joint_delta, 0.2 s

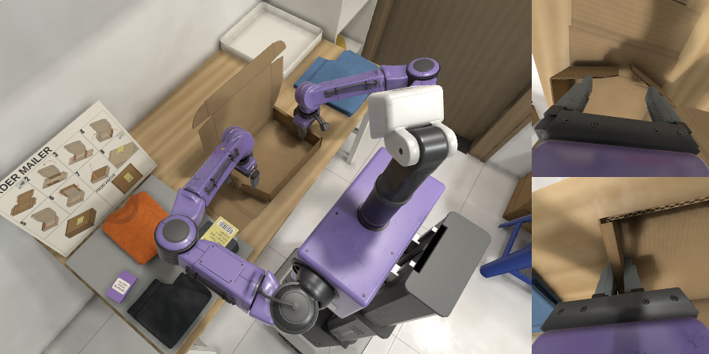R joints 80 75 85 119 -72 -93 74, 422 -308 796, 0 0 -100, 1 100 0, 17. L joints 94 16 77 93 -59 -93 18, 463 -12 836, 0 0 -100, 100 7 0, 94. Torso joints 686. Base. Camera 49 340 1867, 30 -34 -89, -77 -64 -1

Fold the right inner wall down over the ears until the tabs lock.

R502512502501505501488483 L517507510503528483522501 T497 B500500500
